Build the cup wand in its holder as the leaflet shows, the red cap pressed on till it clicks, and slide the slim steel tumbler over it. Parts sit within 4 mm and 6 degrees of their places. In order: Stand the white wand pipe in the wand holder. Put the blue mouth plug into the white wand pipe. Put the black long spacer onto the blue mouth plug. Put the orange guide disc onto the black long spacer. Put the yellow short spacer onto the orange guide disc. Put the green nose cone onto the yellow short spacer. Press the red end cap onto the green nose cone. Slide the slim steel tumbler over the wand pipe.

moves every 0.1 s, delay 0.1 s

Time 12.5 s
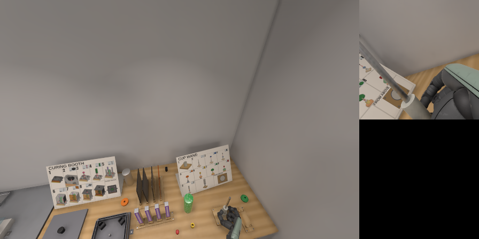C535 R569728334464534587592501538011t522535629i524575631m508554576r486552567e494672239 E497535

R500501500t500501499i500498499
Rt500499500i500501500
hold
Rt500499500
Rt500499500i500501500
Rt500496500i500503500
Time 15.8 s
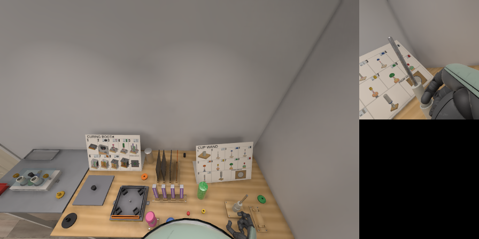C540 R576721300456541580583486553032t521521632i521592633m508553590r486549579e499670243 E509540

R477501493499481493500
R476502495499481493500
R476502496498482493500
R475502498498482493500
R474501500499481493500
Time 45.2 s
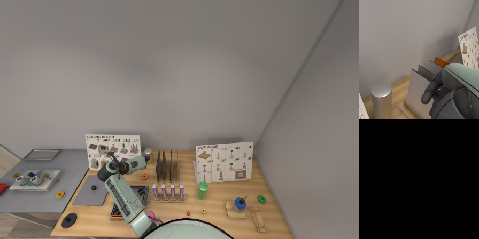C540 R434697366482590539590499544032t522521631i522591633m508553590r487549579e479665267 E509540

R501555500500492501500
R501555500500492500500
R501552500500493500500
R501548500500495501500
R501539499500497501500
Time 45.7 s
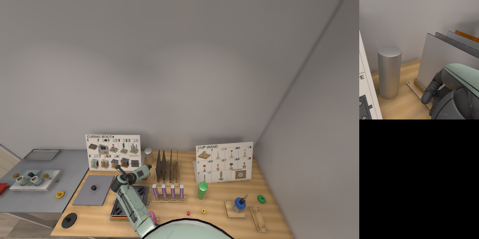C540 R433726366476590536583500556032t521521631i522591633m508553590r487549579e483666264 E509540

R501527499
R501515500
hold
hold
R499508506
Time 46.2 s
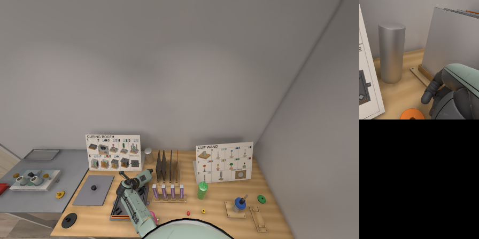C540 R434736366475590535582500557032t521521631i522591633m508553590r487549579e482666264 E509540

R498516512
R498517509
R499513503t500502497i500498498
R501508499t501505497i501495498
hold
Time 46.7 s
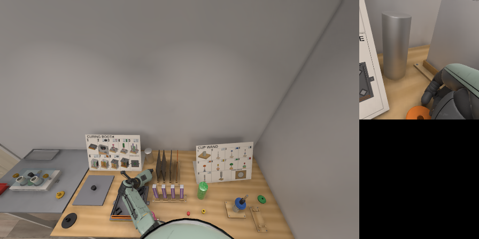C540 R433743369475590535582500557030t522522630i522590631m508553590r487549579e479664269 E509540

R500500500
Rt499498501
Rt499501501i500496499m500500498r500500499
Rt500503500i501495498m500499496r500500496
R500499499t500502500i500497499
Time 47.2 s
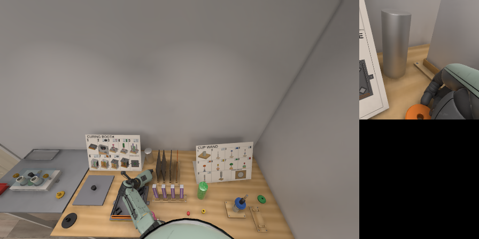C540 R433743369475590535582500557027t522524630i522586631m508553588r487549579e479664269 E509540

R500494500t501505498i501495499m500500496r500500496
R500485500i501494499m500500496r500500497
R500473500500501500500t500506497i501493498m500500496r500500497
R500462500500503500500t500506498i501492498m500500496r500501497
R500453500500505500500
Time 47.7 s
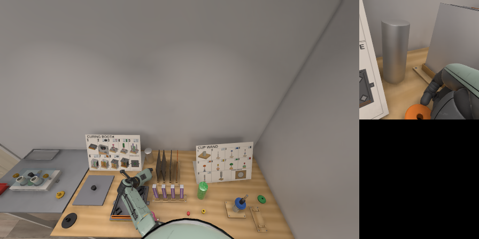C540 R433737369475590535582500557026t523524629i523587631m508552582r487549573e481665267 E509540

R499448500500507499500m500500496r500501497
R499447500500508499500
R499446501500509500500i501492497m500501497r500501497
R501446501500509500500
R503446501500509499500
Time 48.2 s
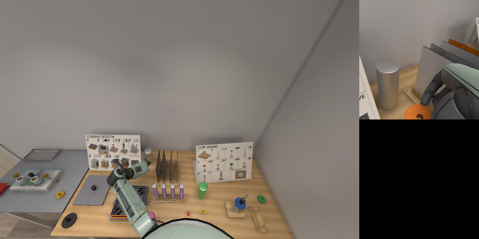C540 R433709369480590538589500546026t523524629i522586631m508553577r487550569e479664268 E509540

R509448502500509499500
R517450503499510500500
R528456504499511500500
R537464505500511499500
R545475506500511499500
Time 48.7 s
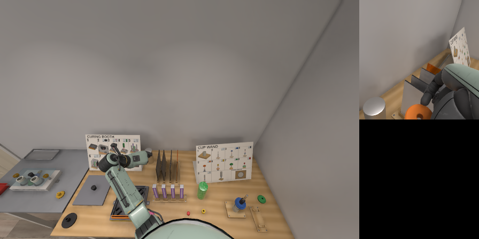C540 R441682370487590541596501529027t523524630i522586631m508553576r487551568e475661274 E509540

R550484506500511499500
R553493506500510499500
R554497507500509499500
R554499507500508499500
R553500506500509499500
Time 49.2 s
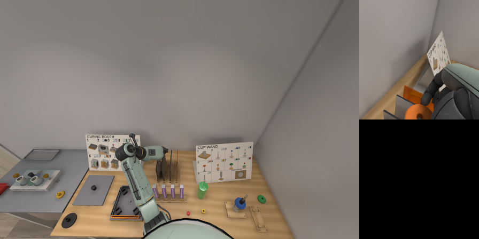C540 R468674373495590542599500511027t523524630i522586631m508553576r487551568e482662277 E509540

R553500506500509499500
R553499507501508499500
R553500505501508499500t499506498m500501499r500501499
R553500502500509499500
R553500498500509499500
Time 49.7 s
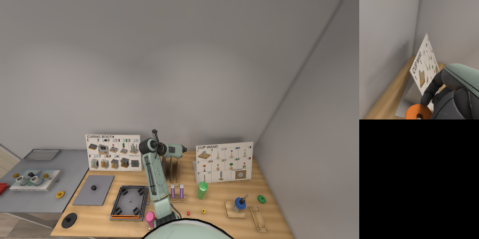C540 R501674377502590543600500494027t523524630i522586631m508554576r486551567e493664278 E509540

R553500494501509499500
R552500489501509499500
R550499484500509499500
R548500478500510499500
R546500473500510499500
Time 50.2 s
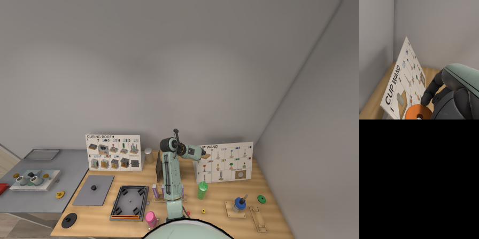C540 R527673372509590542598500480027t522524630i522586631m508554575r486552567e499665276 E509540

R542500468500509499500
R540500465500509500500
R539500464500508500500
R538500463500508499500
R537500463500509499500
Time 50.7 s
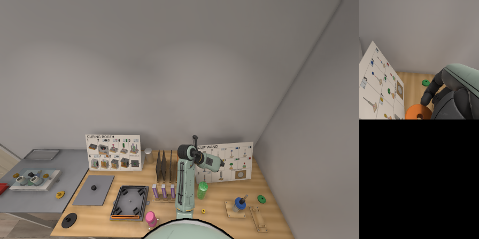C540 R551674355515590541593501464027t522524630i522586631m508554575r486552567e505668266 E509540

R537500463499509499500
R538500462499508499500
R538500463500508499500
R538502463500509499500
R537503463500509499500
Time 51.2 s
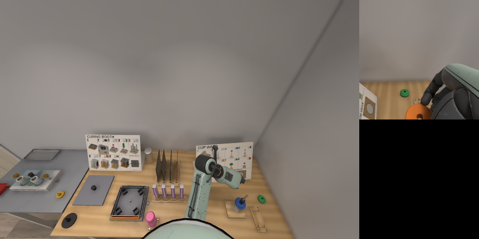C540 R572674334521590538587500450027t522524630i522586631m508554575r486552567e508670255 E509540

R534506466499509499500
R530509471499509499500
R521512480499507499500
R512512489500505499500t498506498
R505508495
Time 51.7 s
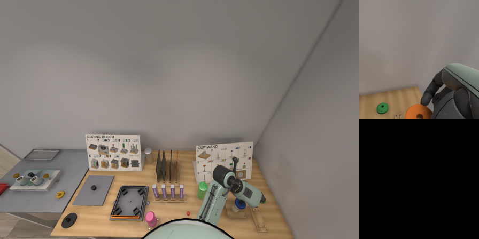C540 R589678317527590534578500438027t522524630i522586631m508554575r486552567e508670250 E509540

hold
hold
hold
R500505500499500500500
R501510500
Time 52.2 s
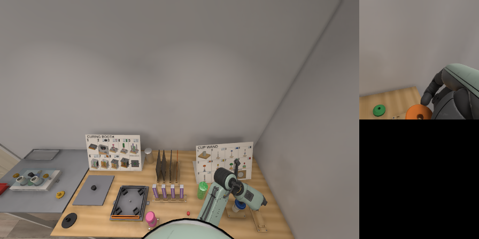C540 R590680316528590534577500436027t521525630i522587631m508554575r486552567e507670249 E509540

R500511500499500500500
R500511500
R500516500
R500522500
R500525500
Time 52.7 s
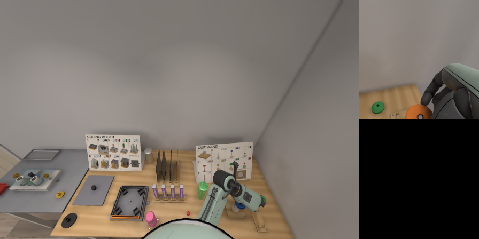C540 R591686316528590532577499436027t521525630i522587631m508554575r486552567e506670247 E509540

R500525500
R499520500
R499514500
R500507500
hold
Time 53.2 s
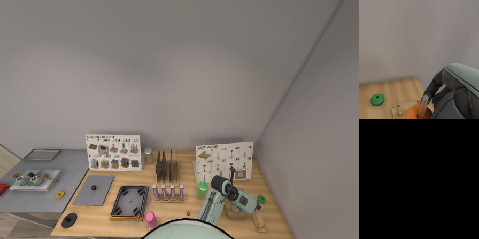C540 R590699316528590532577499436027t521525630i522587631m508554575r486552567e504670243 E509540

hold
Rt500503499i501496499
R500501500t500500499i500499500
Rt500499500i500501500
hold
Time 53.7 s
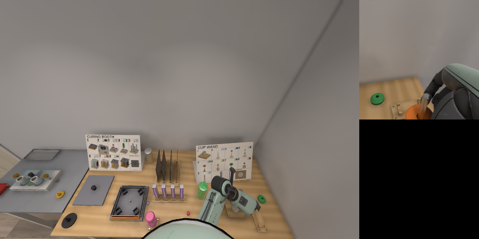C540 R591699316528590532577499436027t521524629i522587631m508554575r486552567e504670243 E509540

Rt500498501i500502500
hold
Rt499497502i499504500
R500498499t499498500i499503500m500500501r500500501
R498493497t500500499m500499506r500498506
R492489494t501503498i500497499m500498514r500497513
R480492492500501500500t502506498i501494499
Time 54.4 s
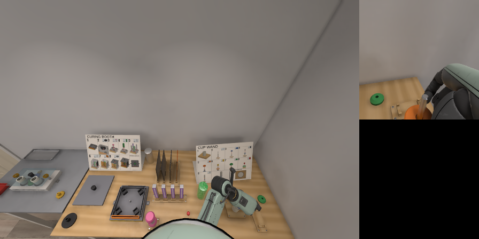C540 R590697315528590532577499436033t520521630i522591631m508554577r487551569e504670243 E509540

R468500492t501505499
R460515496501502500500i501495500
R456528499501502500500t500503500i500495500
R456533501501502500500t500503500
R456533501501502500500t500503500i500498500
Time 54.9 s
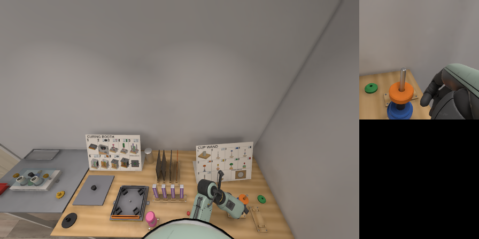C540 R573701312530590532575499434022t522527628i523583630m508552589r487549580e500670233 E509540

R455533500501502500500t500499500i500499500
R455533500501502501500t501501499i501497499m500500498r500500498
R455533501501502501500t500501500i500501500m499500500r500499500
R456534500501502501500t500501500i500499500m500500501
R462534500t500501501i500502501m500500501r500500501
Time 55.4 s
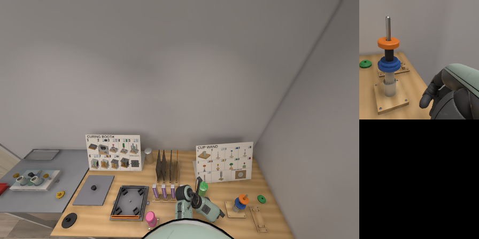C540 R549719313533588533572499431017t522530628i523580630m508552588r487549579e503669227 E509540

R471532500500501502500i500501500
R483526500
R493519501
R498511500
hold
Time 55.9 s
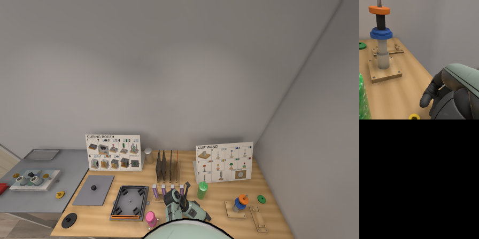C540 R535735312534588532571499429017t522531629i523582630m508552589r487548580e505670230 E509540

hold
hold
R508507500
R514515500t500502500i500499500
R510516500t500505500i500495501
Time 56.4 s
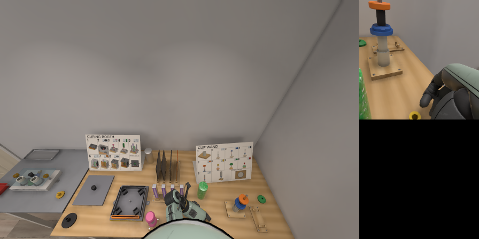C540 R537736312533589532571500429017t522531629i523582630m508552589r487548580e505670230 E509540

R503513501
R500511500i501495500
R500510500i501494500
R500506500t500501500i501494500
R500502500501500500500t500502500i500495500
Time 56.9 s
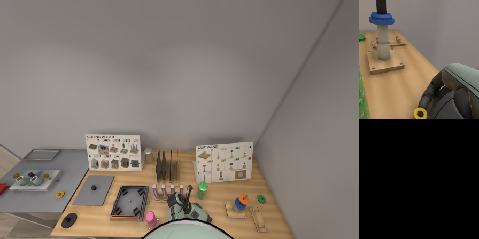C540 R539744312533589532571500429009t522536629i524575631m508552589r487548580e505670231 E509540

R500501500t500500499i500499499
Rt500502498i500498498m500500498r500500498
Rt501504497i501496497m500500496r500500496
hold
R500499501t500505499i501494498m500500496r500500496
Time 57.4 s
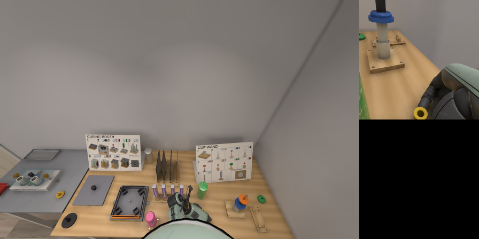C540 R539744312533588533571500429007t523537628i524573630m508552587r487549578e505670231 E509540

R500493501m500500496r500500497
R501485500m500500496r500500497
R505474500m500500496r500501497
R509464500500499500500
R516458500m500500496r500501497
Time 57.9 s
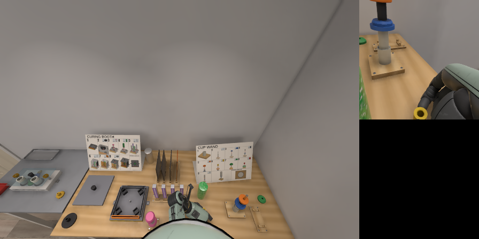C540 R540737313533588533571500429007t522537628i524572631m508552581r487549573e505670229 E509540

R523455501500499499500
R527454502500498499500m500501497r500501497
R529455502500498499500
R532456501
R533457502500499499500m500501499r500501499
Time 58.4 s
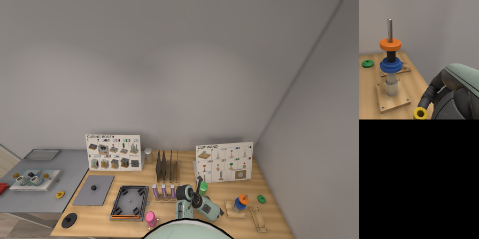C540 R552713313531589534573501432007t522537628i524572631m508553576r486550569e502669227 E509540

R535459502500498498500
R537460502500498498500
R538462502
R540465503500499499500
R541471503
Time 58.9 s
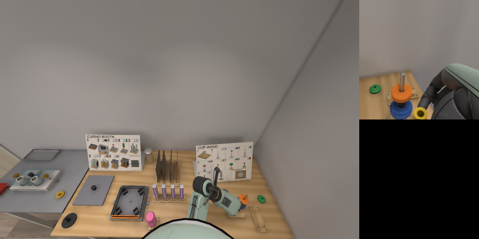C540 R574689315530589536575501434008t522537628i524572631m508554576r486551568e502670238 E509540

R539478503500499498500
R531487502
R522494501499499499500
R511497501
R503499500500500499500
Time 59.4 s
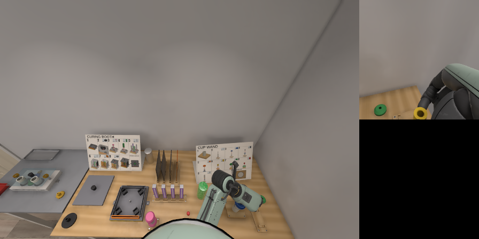C540 R590681315530589536577500436008t522537628i524572631m508554576r486551568e506670247 E509540

R500500500
hold
R500501500
R500506500
R500511500500500499500
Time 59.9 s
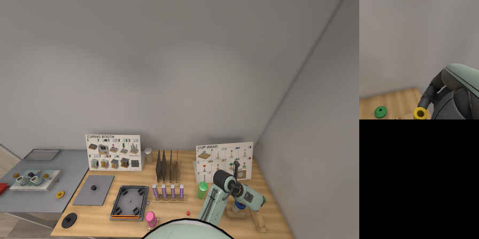C540 R591681315530588536577499436008t522537628i524572631m508554576r486551568e506670247 E509540

R500512500
R500513500
R500520500
R500525500
R500522500
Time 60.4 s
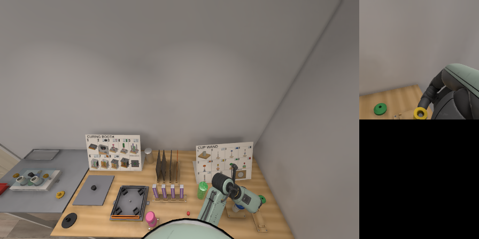C540 R591690316531588535577499436008t522537628i524572631m508554576r486551568e504670243 E509540

R500516500
R499509500
hold
hold
hold
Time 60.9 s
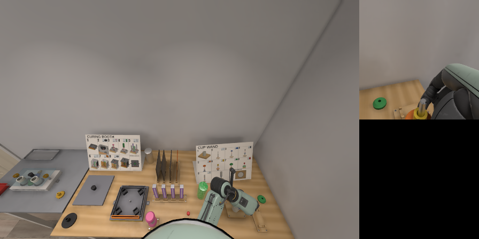C540 R591696316531588536577499436008t522537628i524572631m508554576r486551568e503670242 E509540

Rt501503499i501496498
R501501500t500501500i500499500
Rt500499500i500501500
hold
Rt500499500i500501500
Rt500498500i500501500
Rt500496500i500503500
Rt500492502i499508499m500499505r500499504
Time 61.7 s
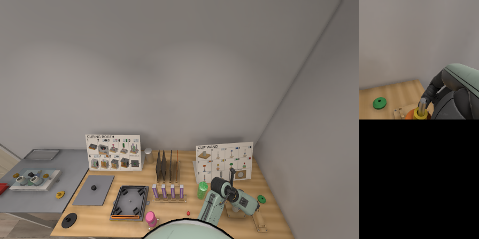C540 R591696316531588536577499436011t522535628i524575631m508554576r486551568e503670242 E509540

Rt500496500m500499507r500499506
Rt500499500i499504500m500500507r500499506
Rt500502499m500500507r500499506
R498495498m500499506r500499505
R496489496t500499500i500501500m500499505r500499505
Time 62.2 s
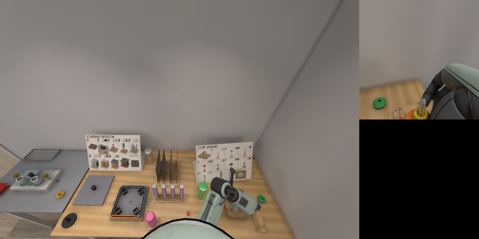C540 R591695315531588536577499436018t522530629i523582631m508553586r487549577e503670241 E509540

R497479498500498500500t500496500i500505500r500499503
R500470503500496501500t500492500i499508500m500500502
R512471514498492501500t499493502i499508502
R526480526497486501500t499495502i499505501
R536496528497483501500
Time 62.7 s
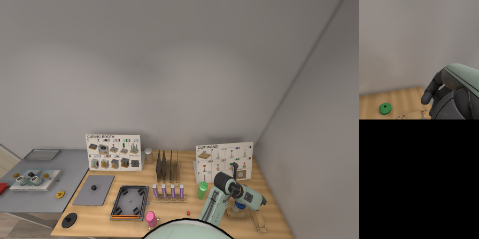C540 R593683319527589537583498444029t522523630i522590632m508552590r487548580e506670246 E509540

R541512521497483501500
R540526512498484501500
R537534506499485500500
R535539503499486500500
R534542501498487500500
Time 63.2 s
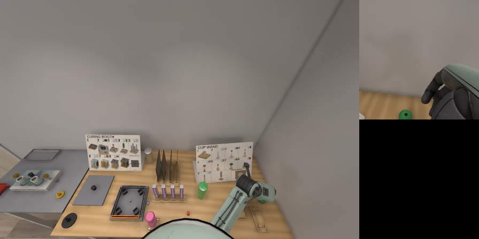C540 R614695328512592538596499472031t521522631i522591632m508552590r487548580e515669254 E509540

R534543499498488500500
R533543499499488500500
R532542499499488500500
R531541498499489500500
R528540499499490500500
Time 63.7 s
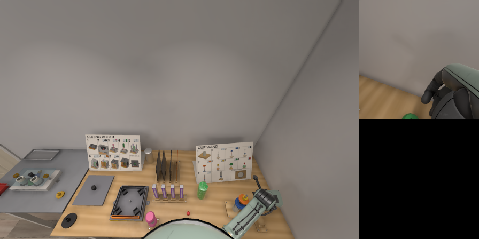C540 R633720328500593536600500499031t521522631i522591632m508552590r487548580e530666259 E509540

R523539499499491499500
R515533499499495499500
R506525499
R500514499
R498506499500500500500
